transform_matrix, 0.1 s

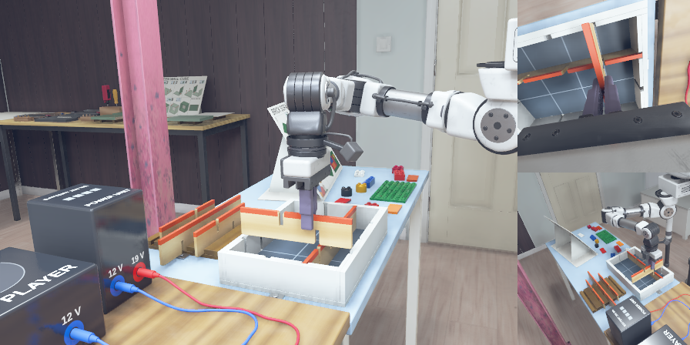R 489 293 109, 0 0 -100, -24 97 0, 5. Base. Camera 51 938 385, 63 -74 -23, -77 -64 -4
matrix: -0.970 -0.244 0.001 0.489 -0.244 0.970 0.003 0.293 -0.002 0.002 -1.000 0.109; gripper: 0.005
base: 0.000 0.000 0.000

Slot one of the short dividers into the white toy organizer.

matrix: -0.970 -0.243 0.002 0.489 -0.243 0.970 0.003 0.293 -0.003 0.002 -1.000 0.103; gripper: 0.000
